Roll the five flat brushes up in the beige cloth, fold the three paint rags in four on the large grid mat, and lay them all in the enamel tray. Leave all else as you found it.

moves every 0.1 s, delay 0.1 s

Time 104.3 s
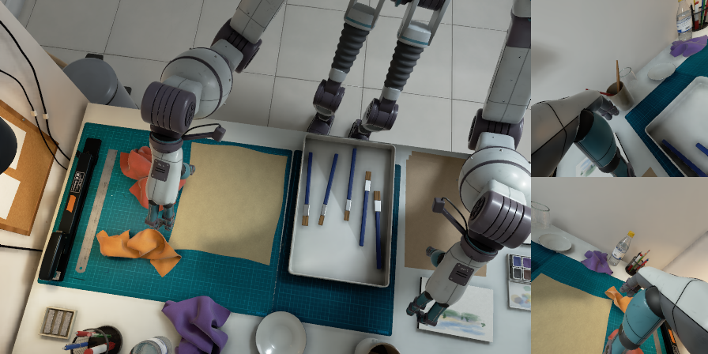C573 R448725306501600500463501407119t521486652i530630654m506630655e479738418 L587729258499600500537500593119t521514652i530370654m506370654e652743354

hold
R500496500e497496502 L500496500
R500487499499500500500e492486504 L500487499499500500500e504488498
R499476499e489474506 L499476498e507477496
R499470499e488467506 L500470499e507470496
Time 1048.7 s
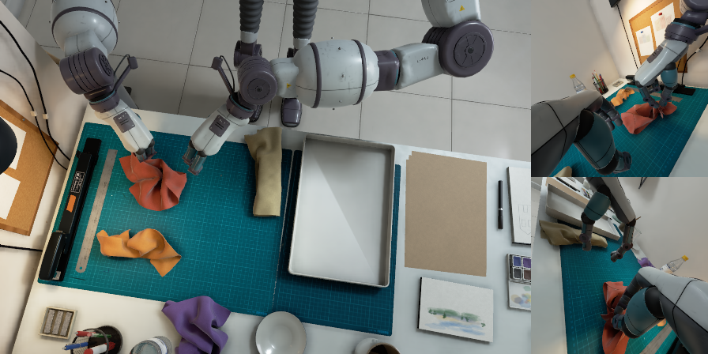C573 R420742341492600494558500419000t522547652i525567654m509556578e381706472 L459734338473596497554517582056t522480653i530404655m505403654e603687380

R502497498501500499500
hold
hold
hold
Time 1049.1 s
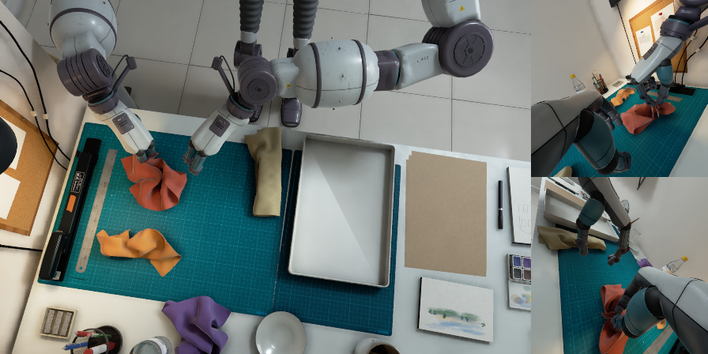C573 R421740340493600495558500419000t522547652i525567654m509556578e381706469 L459734338473596497554517582056t522480653i530404655m505403654e603687380

hold
R501491496499504499500
R503482493498508497500
R504476491497509496500
R504478491497509496500
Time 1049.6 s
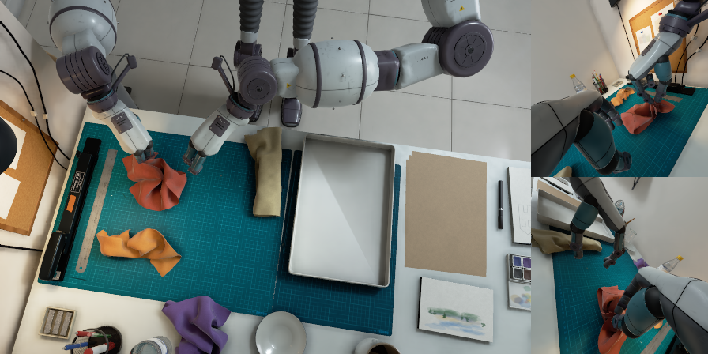C573 R422736339495600494554498416000t522547652i525567654m509556578e382707469 L459734338473596497554517582056t522480653i530404655m505403654e603687380

R504478490498509496500e511507493
R504478490498509496500
R504477490497509496500
R505478491497510496500
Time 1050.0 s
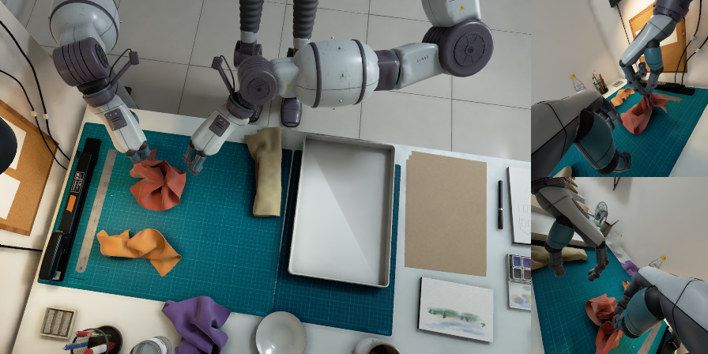C573 R423728335500600492544493410000t522547652i525567654m509556578e386709466 L459734339473596497554517582056t522480653i530404655m505403654e603686380

R504477491498510496500
R504477491498509496500
R504477491497509496500
R505479491497509496500
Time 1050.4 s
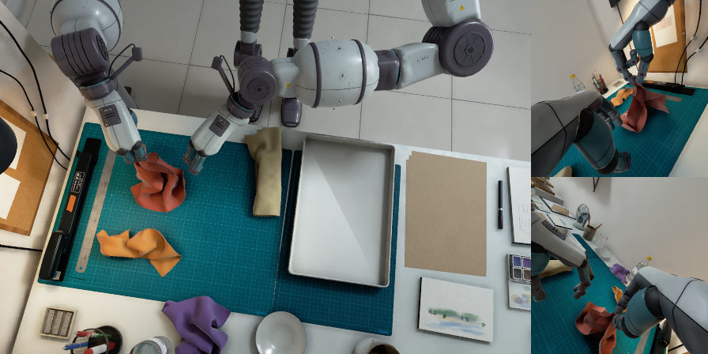C573 R425719331504599488530487405000t522547652i525567654m509556578e390711463 L459734339473596497554517582056t522480653i530404655m505403654e603687380

R505478491497509497500
R504477490497509497500
R504477490498509496500
R504479491498509496500
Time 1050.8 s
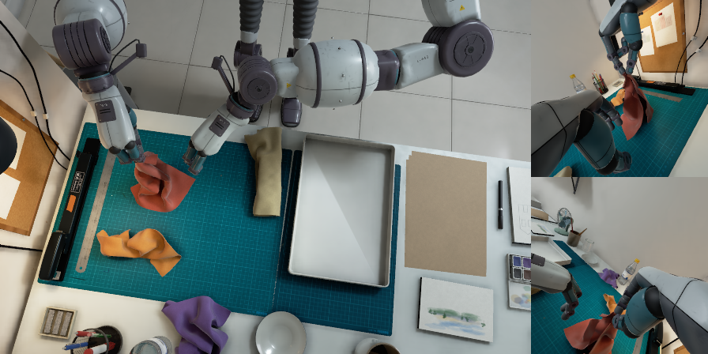C573 R427708326508598482515481403000t521547652i525567654m509556578e394713458 L459734338473596497554517582056t522480653i530404655m505403654e603687380

R503486495498506498500
hold
hold
hold
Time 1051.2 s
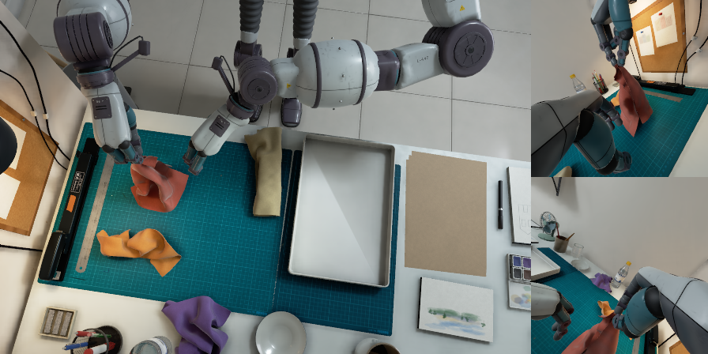C573 R429702324510597480506479402000t521547652i525567654m509556578e397715455 L459734338473596497554517582056t522480653i530404655m505403654e603687380

hold
hold
hold
hold
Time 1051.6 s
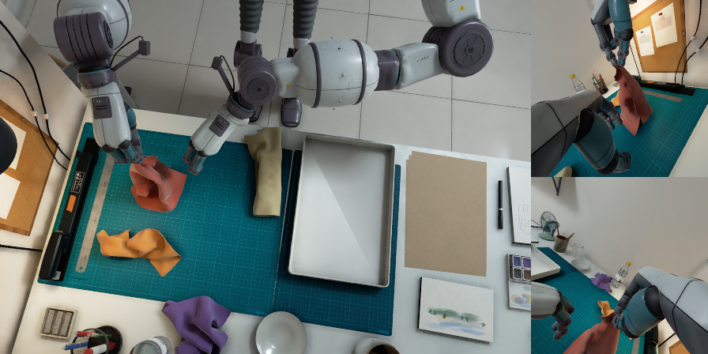C573 R429703324510597480506479402000t521547652i525567654m509556578e397715455 L459734338473596497554517582056t522480653i530404655m505403654e603687380

hold
hold
hold
hold
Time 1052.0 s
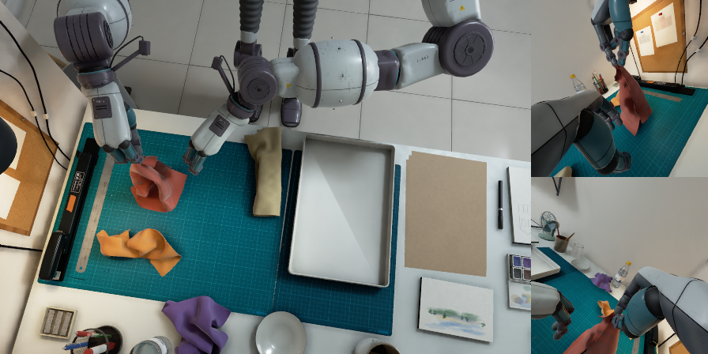C573 R429703324510597480506479402000t521547652i525567654m509556578e397715455 L459734338473596497554517582056t522480653i530404655m505403654e603687380

R503493498499500500500 L504496497503498506500i500501500m500501500
R505486496498500500500 L508493493505496512500t500498500i500502500
R507482496497500500500e505500489 L511492491506494515500t500493500i500505500m500502500
R508482496 L511493491506494516500t500498500i500502500m500502500
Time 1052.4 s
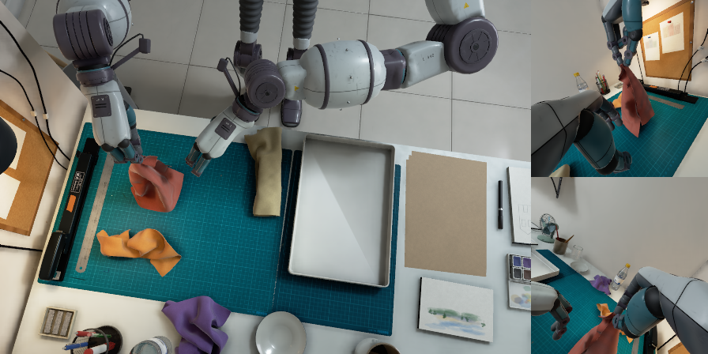C573 R430699323510597478506477403000t521547652i525567654m509556578e397714453 L460732337464593500549519585054t522479653i530405655m506404654e606687382

R507483496497500499500 L510492492507495516500t500498500i500502500
R506482496497500499500 L509492491507495516500t500502500i500499500m500501500
R506484496497500500500 L508493492506494515500m500501500
R506483496497500500500 L509494492506494515500t500500501i500501500m500501500e513508519
